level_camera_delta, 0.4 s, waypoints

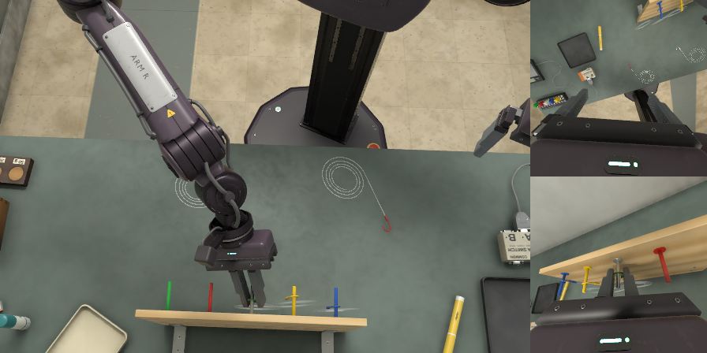R -21 831 86, 23 66 -72, -93 36 3, 16. L 330 561 220, 0 100 0, -90 0 43, 110. Camera 1028, 0 94 34, 100 0 0

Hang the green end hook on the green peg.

R499496503501500525485 L500500500
